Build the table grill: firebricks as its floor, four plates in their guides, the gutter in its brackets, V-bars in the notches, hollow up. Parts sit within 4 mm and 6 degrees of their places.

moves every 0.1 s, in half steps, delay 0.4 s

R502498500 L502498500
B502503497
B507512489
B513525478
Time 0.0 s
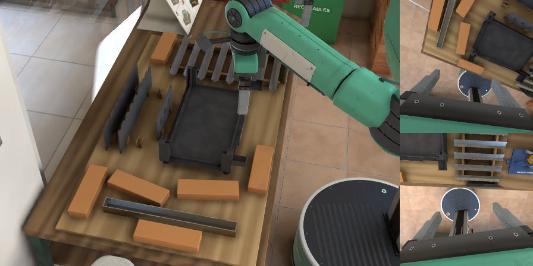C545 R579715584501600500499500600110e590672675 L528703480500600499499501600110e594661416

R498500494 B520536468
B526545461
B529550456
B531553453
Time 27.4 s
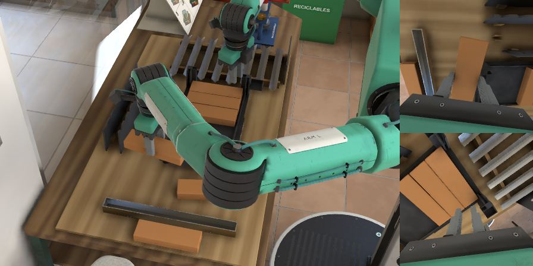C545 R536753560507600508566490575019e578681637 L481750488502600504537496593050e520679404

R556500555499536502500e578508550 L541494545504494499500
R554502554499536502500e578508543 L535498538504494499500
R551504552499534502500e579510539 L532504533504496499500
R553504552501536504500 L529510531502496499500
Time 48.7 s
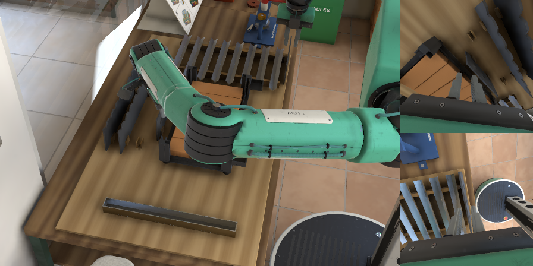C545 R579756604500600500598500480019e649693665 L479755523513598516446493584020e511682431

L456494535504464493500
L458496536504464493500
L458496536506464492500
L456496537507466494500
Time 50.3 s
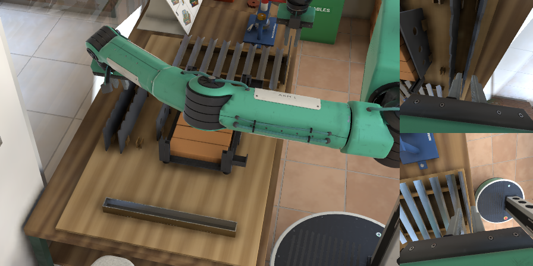C545 R579756604500600500598500480019e649693665 L450755547509593536402501521020e510692461

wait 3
L501516496501502502500
L498534494
L498544494501500502500
L501542496
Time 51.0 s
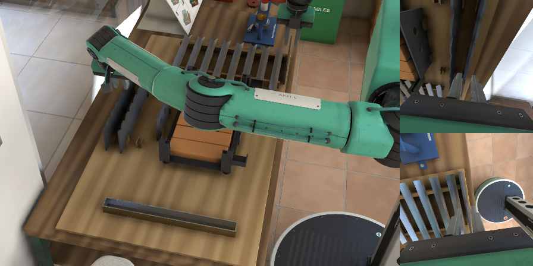C545 R579756604500600500598500480019e649693665 L450755547509593536402501521020e510691461

L503540497
L503534497
L501518498
L501506498
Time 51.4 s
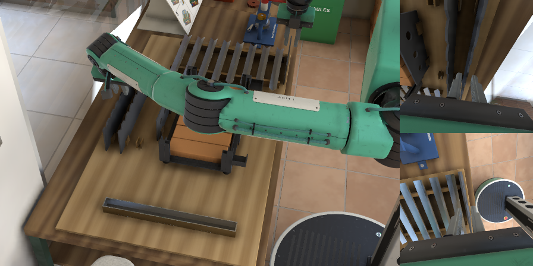C545 R579756604500600500598500480019e649693665 L450762547508593536402500522020e510696461

hold
hold
L501496496500500500480
hold
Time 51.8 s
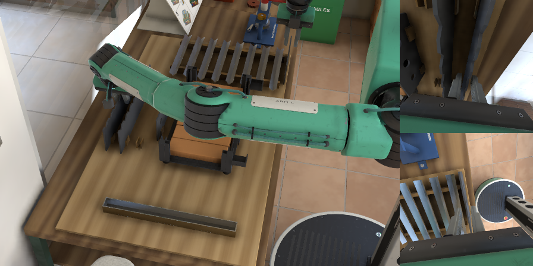C545 R579756604500600500598500480019e649693665 L450768547508593536402500522020e510699462

L503498497
hold
L501494498
L501474498
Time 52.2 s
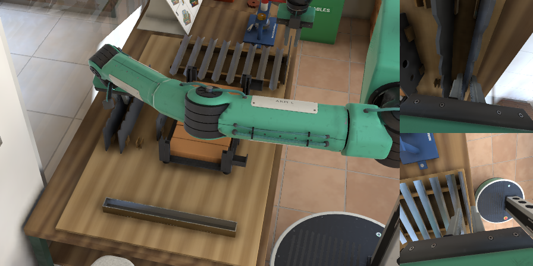C545 R580756604500600500598500480019e649693665 L450768547508593536402500522004e510699462

L503450497
L509422495e500456492
L519406493e498448486
L534402489502500499500e500442469
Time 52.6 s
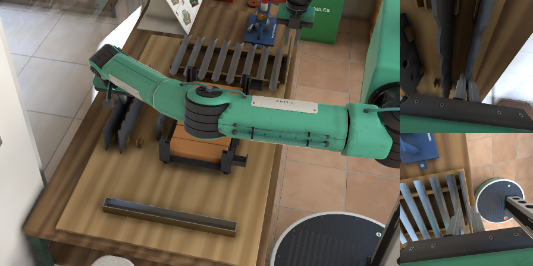C545 R579756605500600500598500480019e649693665 L450767547508593535402500522004e510698462

L552412486e502444452
L572432483504500499500e502452437
L590454480e505458432
L600472477e507466434
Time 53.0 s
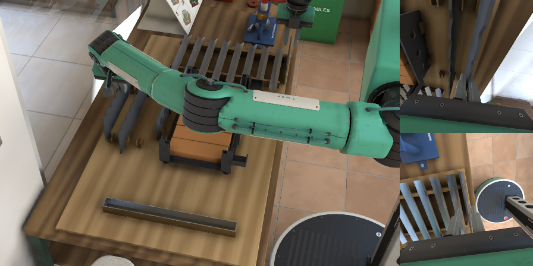C545 R580756604500600500598500480019e649693665 L453750546508593536402500522004e510687456

L601482477502502499500e509472440
L598488478503502497500e511474447
L588492480503500497500
L566498484
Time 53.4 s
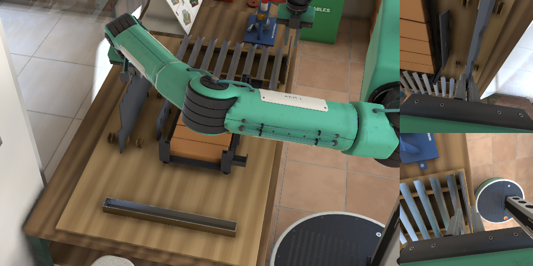C545 R579756604500600500598500480019e649693665 L468741543508593537402500521004e511677440

L542504489
L521502494
L507498496
hold
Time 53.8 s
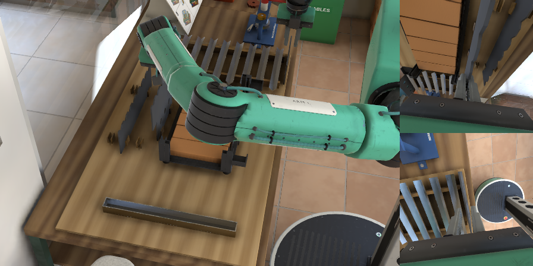C545 R580756604500600500598500480019e649693665 L488739539509592539402501521004e513672430

hold
L498504494
L497514495
L497518495
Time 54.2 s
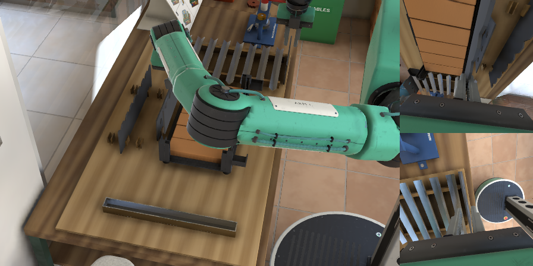C545 R579756605500600500598500480019e649693665 L491741538509592539402501522004e514672429

L498514494
L502510493
L502506493498500501500
L503506495496500501500
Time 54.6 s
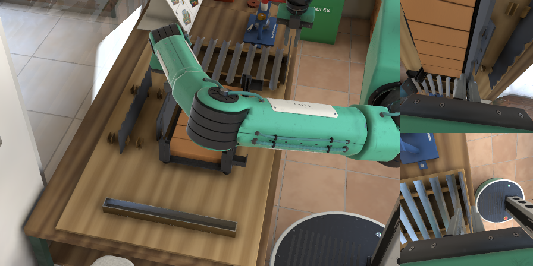C545 R579756604500600500598500480019e649693665 L491744538509592539402501522004e513673429

L502512499496500501500
L502524499
L502532499
L501542498
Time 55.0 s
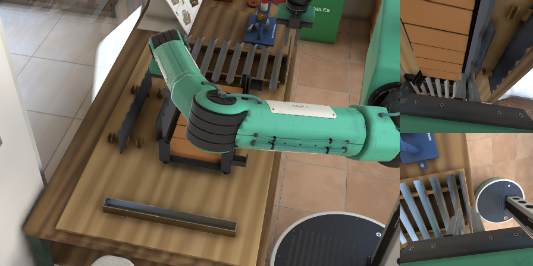C545 R579756604500600500598500480019e649693665 L491747537509592537402501522004e513674430

L501546496
L503536497e495516512
L503522497
L501506498
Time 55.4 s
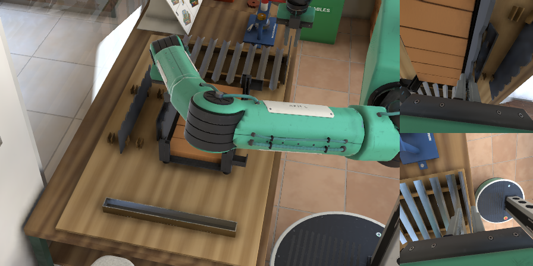C545 R579756604500600500598500480019e649693665 L491755538509593536402501522004e512678432

L501498496
hold
hold
L503500497500500500514
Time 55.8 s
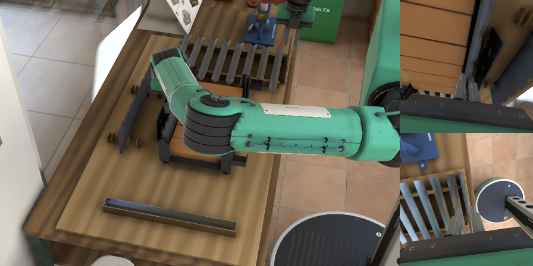C545 R579756605500600500598500480019e649693665 L491762538509593536402501522004e511681433

hold
hold
hold
L501484498
L501458498
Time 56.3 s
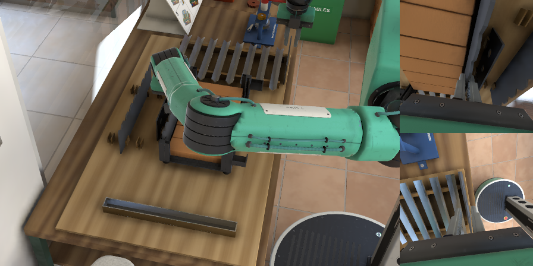C545 R580756604500600500598500480019e649693665 L491762538509593536402501522018e511681433

L496438499498500501500
L488434501494500502500
L466452505486500504503
L437482511476500504500
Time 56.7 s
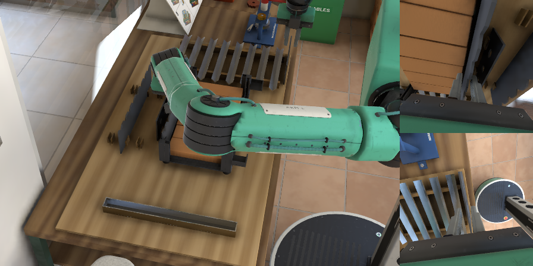C545 R579756604500600500598500480019e649693665 L491758538509593536402501522018e511679432

L413510515469500506500
L401524518465500509500
L409526514467500509500e505524627
L426522510473500507500
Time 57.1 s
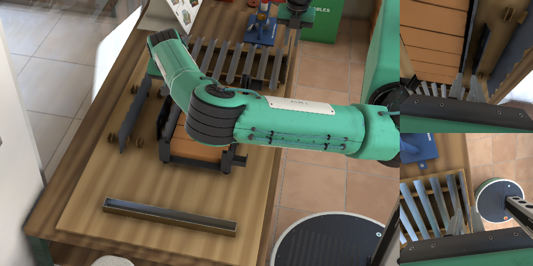C545 R580756604500600500598500480019e649693665 L485749538507595529402501521021e512674440

L452514505481502507500
L479506499
hold
hold
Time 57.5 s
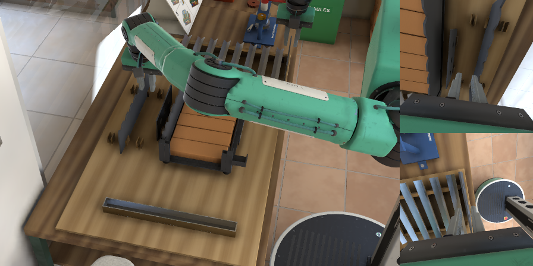C545 R579756605500600500598500480019e649693665 L465754542503600505402502521021e512679465

hold
hold
L499518498500498500500
L498536499
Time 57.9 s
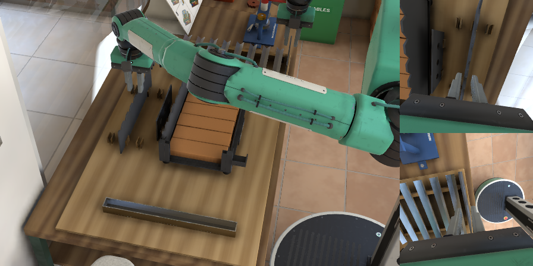C545 R580756604500600500598500480019e649693665 L460755543501600499402501522021e513680469

L499544498
L499540498
L501540498
L501534498
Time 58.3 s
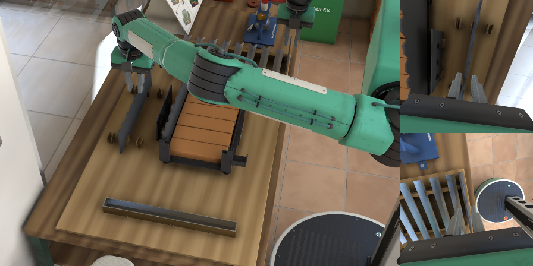C545 R580756605500600500598500480019e649693665 L460758543501600499402501521021e513683470

L501520498
hold
hold
L503496497500500500479
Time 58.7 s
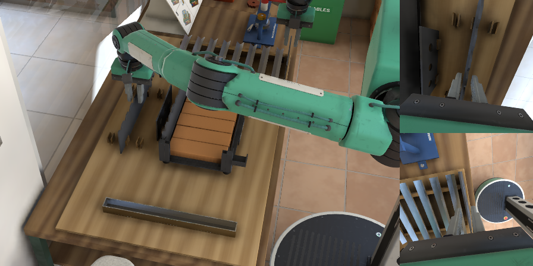C545 R579756604500600500598500480019e649693665 L460767543501600499402501521021e512688471

hold
hold
hold
L501494498
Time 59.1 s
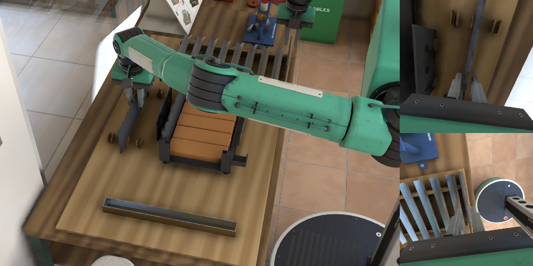C545 R580756604500600500598500480019e649693665 L460769543501600499402501521011e512688471

L501472498
L505446497
L517422493
L537410490
L557410487e506434461
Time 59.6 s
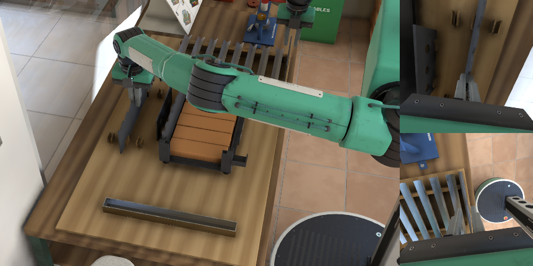C545 R579756604500600500598500480019e649693665 L460769543501600499402501521004e512688471

L574418482502500499500e508430454
L582424480e512434451
L582428482e513442457
L569440486e512456468
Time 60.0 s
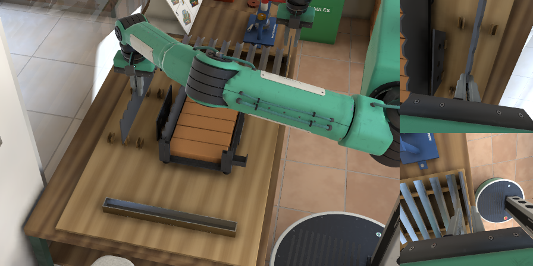C545 R579756604500600500598500480019e649693665 L464753542500600499402501521004e513675464

L555456487502500499500e510468477
L550476486e507478479
L556488485e505484480
L568494484e506482478
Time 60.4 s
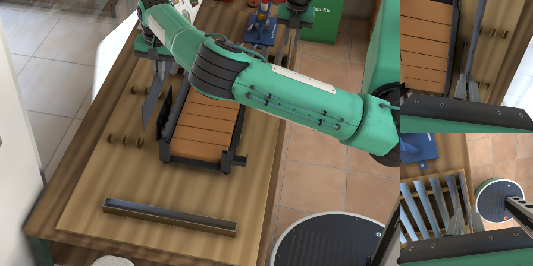C545 R579756604500600500598500480019e649693665 L481738539500600500402501521004e516662453

L582498480e508480475
L593502477502502499500e510480475
L601504475e510480475
L607506473e511480480
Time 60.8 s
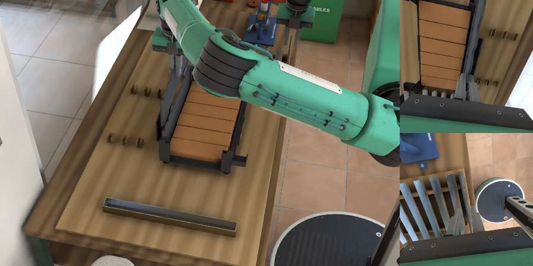C545 R579756604500600500598500480019e649693665 L495735536501600501402500521004e518657448

L605506474e511480487
L593508477501500498500e509484494
L578506481e508486498
L558510484
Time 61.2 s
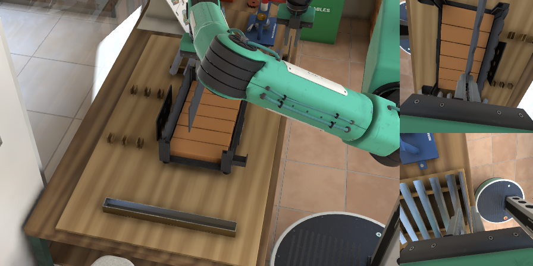C545 R579756604500600500598500480019e649693665 L516737531500600502402500521004e520652442

L539512490
L519506495
hold
L503494497
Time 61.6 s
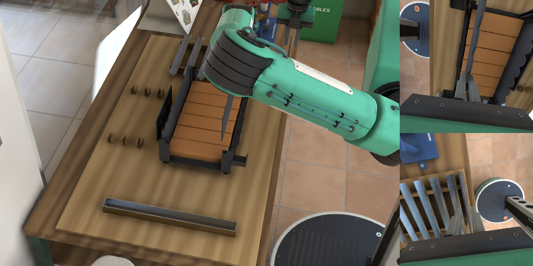C545 R580756604500600500598500480019e649693665 L532739528501600502402501521004e522648440

hold
R501500498 L501496498
R501514498499500498500 L499504498
R501528496 L498514499
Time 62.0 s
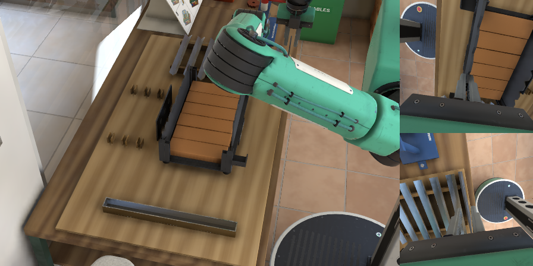C545 R579756605500600500598500480019e649693665 L535741527502600502402501522004e522649441

R499536496 L497516497
R501536498e490504501 L498514494
R503534497e492502500 L502510493
R503530497e489504499 L502508493499500502500
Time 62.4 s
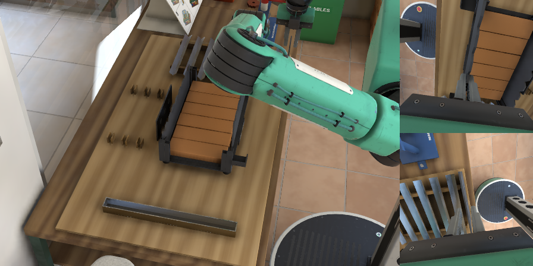C545 R579758604501600500598499480019e648693665 L535743527502600502402501522004e521650442

R501516498e492502500 L503508495497500503500e500502515
R502502499500500500480 L502510499496500501500e497500521
L502522499496500501500
R501500498 L502536499
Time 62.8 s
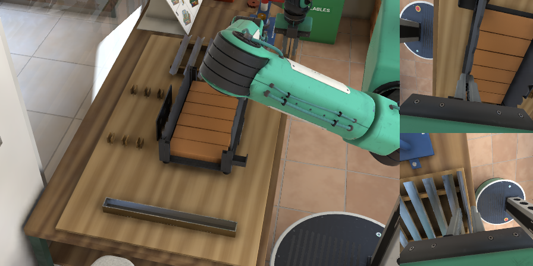C545 R579767604501600500598499480019e646694665 L535747526501600502402501521004e520652442

L501542498
L501544498
L501534498
L501522498
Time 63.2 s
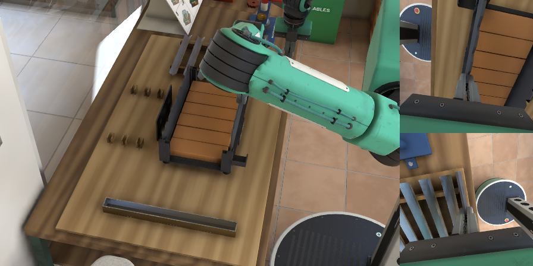C545 R579768604501600500598499480003e646694665 L535752527500600499402500521004e519653447

L501508498
hold
hold
hold
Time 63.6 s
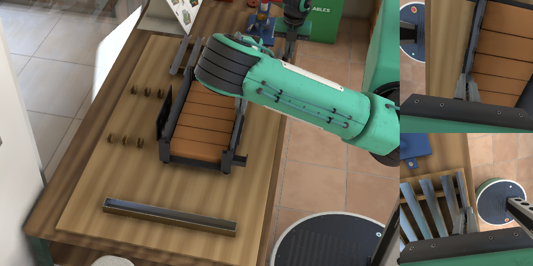C545 R579768604501600500598499480004e646694665 L535762527500600499402500522004e517658449

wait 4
L499500498500500500514
hold
hold
hold
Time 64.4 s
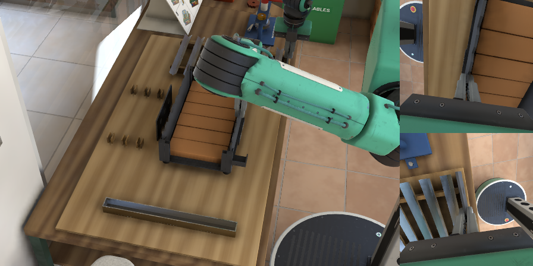C545 R579768604501600500598499480004e646694665 L535762527500600499402500522004e517658450

R501484498 L503484497
R501460498 L503460497e510478489
R494438487500496500500 L501440489500502500500e514470475
R483424469501490502500 L500434475500508500500e514472459
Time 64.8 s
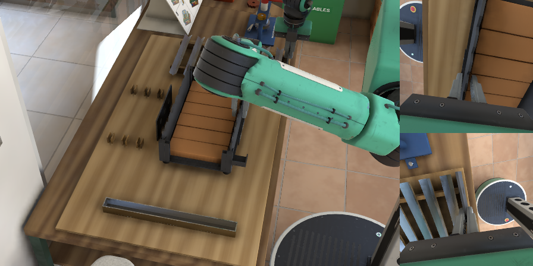C545 R579768604501600499598499480004e646694665 L535762527500600499402501521018e517658450

R469430446501480502500 L494450456500518500500e509484442
R453444426500472500500 L488476433500530500500e505498426
R444454414498468501500 L483494420500536500500e504510416
R443454410498466501500 L483498413500538500500e507516411
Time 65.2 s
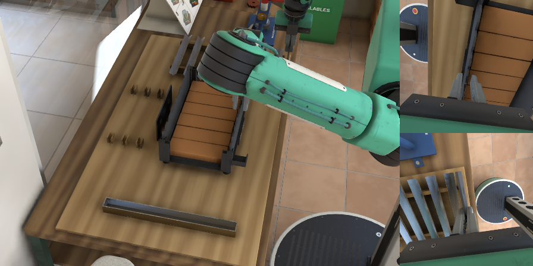C545 R578757602501600499599499484004e644691665 L534752525500600499403500524018e520653444

R447456411498466501500 L485498415500538500500e513518410
R447456413498466501500 L487498414500538500500e519520408
R447456413498466501500 L485498415500538500500e523522407
R448458415498468501500 L485498415500536500500e527524410
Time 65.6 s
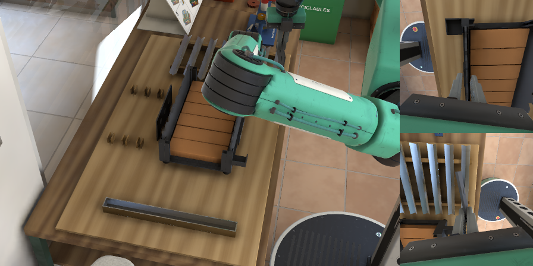C545 R566747585501600499600499507004e619682660 L531749509500600500412500547018e521654426

R453466426498472501500 L485498413498536501500e532526411
R464476441499478502500 L485498415498538501500e536530412
R466486445499478502500 L484500417500538500500e540548409
R460494434498474501500 L484502417500538500500e542562410
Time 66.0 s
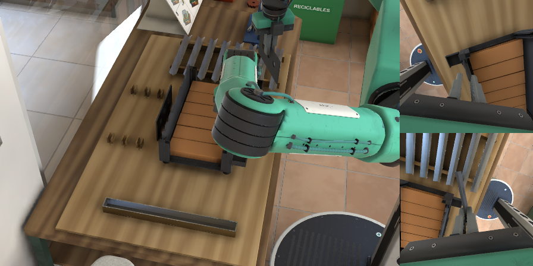C545 R554738567502600498595499532004e596674649 L527749491500600500429500570018e527658405

R448496421498468499500 L483502413498538501500
R441498412499466498500 L480502412498538501500
R443498410500464500500 L483502415500538500500
R443498410498464501500e431506413 L484502417500538500500e559560434
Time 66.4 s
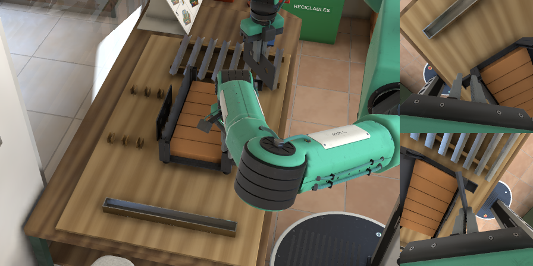C545 R546735553502600498587500549004e582671638 L524749473500600500451500587018e536668384

R443498412498464501500e437508413 L484502417498538501500e559556443
R443498412498464501500e443512410 L483502415498538501500e561546450
R444498414498464501500e448516406 L484502417498538501500e561540457
R442498414498464499500e453518403 L484502417498538501500e560540461
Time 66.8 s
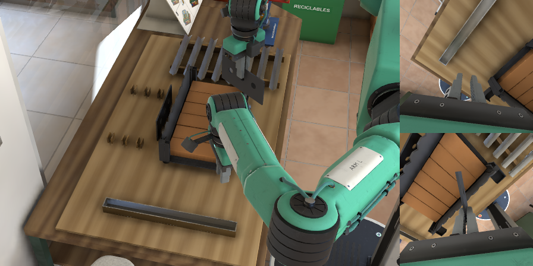C545 R530735531504600498569499573004e565673620 L519750452501600500482500598018e549680367

R441498412498464499500e458516397 L487500427498536501500e552534469
R441500412500464500500 L490500441500528500500
R446502421500468500500 L494500462500518500500
R455502431498472501500 L498498486
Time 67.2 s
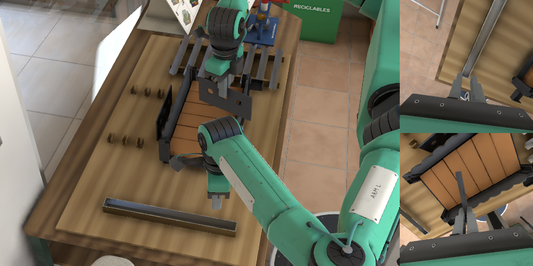C545 R519736514506600498549499587004e554675600 L515751435501600500507500600018e564690357

R467510453498480501500 L502496499
R481524476500488500500
R492522494
R500508500499498502500
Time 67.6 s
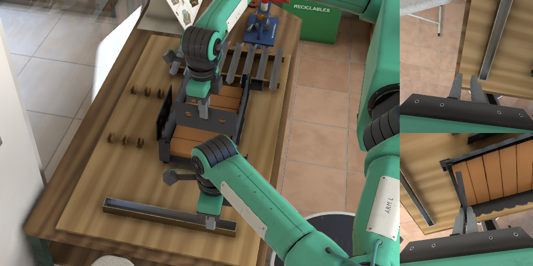C545 R507737496507600499527499596004e548679578 L513751426501600500521500598018e570694353

hold
R502496501500500500500
R502496501
hold
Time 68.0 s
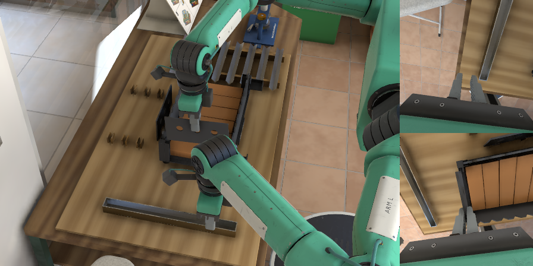C545 R504741492507600499521500598004e547682573 L513751426501600500521500598018e570694353

hold
hold
R505496505 L503496505
R505496505 L504496507
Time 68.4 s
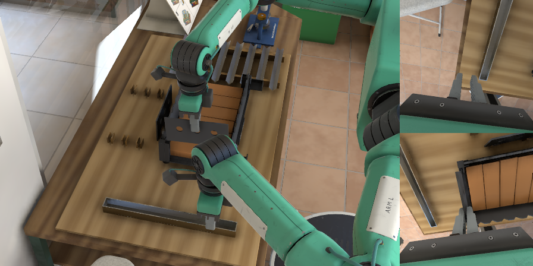C545 R504741492507600499521500598004e547682573 L513751426501600500521500598018e570694353

R503496505
hold
hold
hold
R500506500
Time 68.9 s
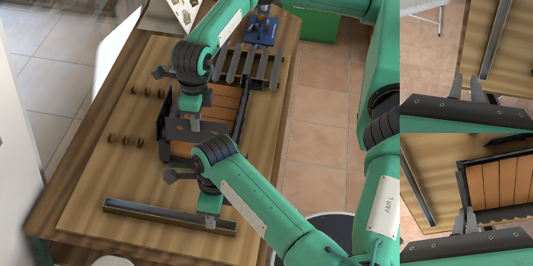C545 R504741492507600499521500598004e547682574 L513751427501600500521500598018e569694354

R498516501
R497518503
R497514503
R499508502501500502500
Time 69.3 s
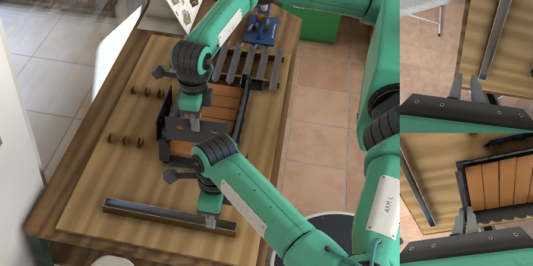C545 R504742492507600499521500598004e547683574 L513751427501600500521500598018e570694354

R501504502501500504500
R504502501502500506500
R504504501502500506500
R504506501502500506500
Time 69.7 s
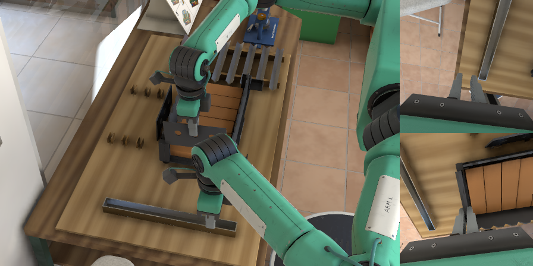C545 R502746493507600499521499598004e546685573 L513751427501600500521500598018e570694354

R505510503502500506500
R505520503
R504534501
R504544501501500502500
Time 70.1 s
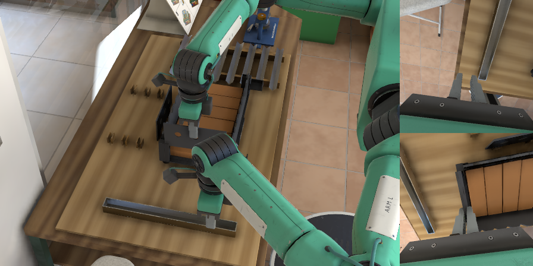C545 R503748492502600501521499598004e546685574 L513751427501600500521500598018e570694354

R504546501
R504536501
R504524501
R502510501
